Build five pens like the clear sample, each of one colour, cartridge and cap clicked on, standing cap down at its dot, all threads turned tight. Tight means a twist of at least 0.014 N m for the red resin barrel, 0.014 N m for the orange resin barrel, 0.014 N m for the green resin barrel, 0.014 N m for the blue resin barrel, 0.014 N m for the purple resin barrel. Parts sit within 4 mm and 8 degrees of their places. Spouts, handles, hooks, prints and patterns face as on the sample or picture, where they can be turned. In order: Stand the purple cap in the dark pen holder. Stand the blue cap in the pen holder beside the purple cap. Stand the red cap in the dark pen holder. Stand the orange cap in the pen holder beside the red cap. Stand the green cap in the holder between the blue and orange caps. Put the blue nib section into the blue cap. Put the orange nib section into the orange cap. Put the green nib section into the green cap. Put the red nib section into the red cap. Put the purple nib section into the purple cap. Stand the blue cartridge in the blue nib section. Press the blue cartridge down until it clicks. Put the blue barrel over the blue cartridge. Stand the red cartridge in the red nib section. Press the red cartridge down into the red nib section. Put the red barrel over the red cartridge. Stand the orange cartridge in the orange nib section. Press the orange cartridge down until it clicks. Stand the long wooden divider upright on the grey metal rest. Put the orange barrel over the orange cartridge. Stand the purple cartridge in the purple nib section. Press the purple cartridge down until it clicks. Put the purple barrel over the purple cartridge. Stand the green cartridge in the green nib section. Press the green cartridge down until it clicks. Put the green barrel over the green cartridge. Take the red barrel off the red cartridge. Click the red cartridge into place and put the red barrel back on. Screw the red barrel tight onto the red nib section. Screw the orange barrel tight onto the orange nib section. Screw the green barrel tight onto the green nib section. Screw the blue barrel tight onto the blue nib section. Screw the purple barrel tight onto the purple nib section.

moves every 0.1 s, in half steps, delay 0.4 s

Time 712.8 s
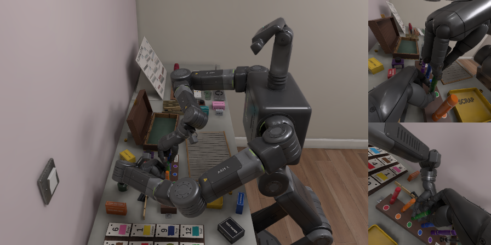C534 R487705489500600500400500492000t506539624i524554625m507545572r490540564l479540558e500656570 L486725489574567499499500400003t516466624i516441625m507455563r490457556l478458551e506679418

Rt509505498i496495498
Ri496495498
Rt508507497
hold
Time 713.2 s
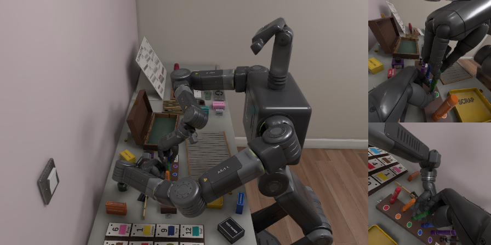C534 R487705489500600500400500492000t509536624i521556625m507545572r490540564l479540558e500656570 L486725489574567499499500400003t516466624i516441625m507455563r490457556l478458551e506679418

Rt503498499i499504500
Rt501494500i499507500
Rt499493500
Rt495496500i503504500
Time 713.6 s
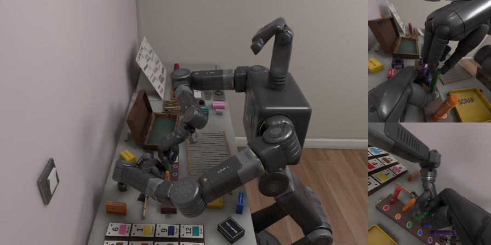C534 R487705489500600500400500492000t516536623i516557625m507545572r490540564l479540558e500656570 L486725489574567499499500400002t516465623i516440626m507455563r490457556l478458551e506679418

Rt490500500i509499500
Rt487505500i512496500
Rt490507500i509494500
Rt496507500i503493499 Lt500491497i501511496
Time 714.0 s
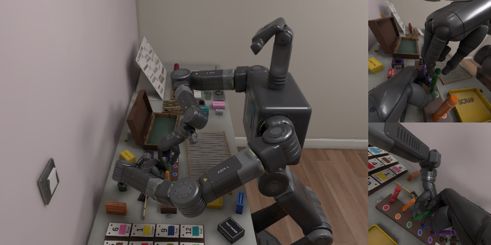C534 R487706489500600500400500492009t515530623i516563625m507545572r490540564l479540558e500657570 L486725489574567499499500400002t516465623i516440626m507455563r490457556l478458551e506679418

Rt503508500i497492499
Rt507509499i495491498
Rt508505500i496494499
Ri497496499
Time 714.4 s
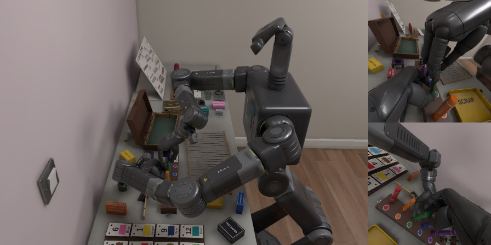C534 R487706489500600500400500492000t503536623i528558625m507545572r490540564l479540558e500657570 L486725489574567499499500400002t516465623i516440625m507455563r490457556l478458551e506679418

Rt506503499
Rt507504499i497497498
Rt508504498i496497498
Rt509504498i496497498
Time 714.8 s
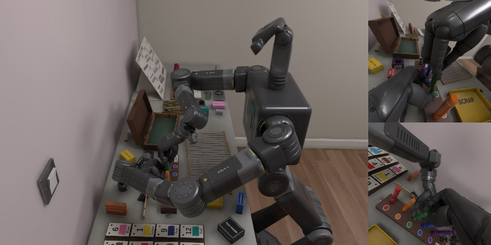C534 R487705489500600500400500492000t506539624i524554625m507545572r490540564l479540558e500656570 L486725489574567499499500400003t515466623i516441625m507455563r490457556l478458551e506678418

Rt508505498i496496498
Rt505504498i497498499
hold
Rt500493501i498507502
